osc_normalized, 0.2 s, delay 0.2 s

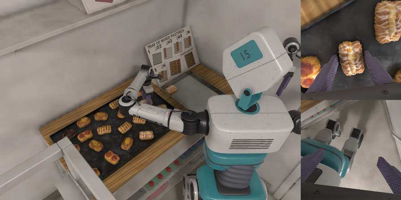R 240 -170 314, -14 13 -98, 15 -98 -16, 128. L 464 437 23, 0 0 -100, -93 -36 0, 62. Base. Camera -651 423 1183, 70 -1 -72, -1 -100 0

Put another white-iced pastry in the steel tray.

[0.000, 0.000, 0.000, 0.000, 0.000, 0.000, -1.00, 0.000, 0.000, 0.000, 0.000, 0.000, 0.000, 0.27, 0.000, 0.000, 0.000]
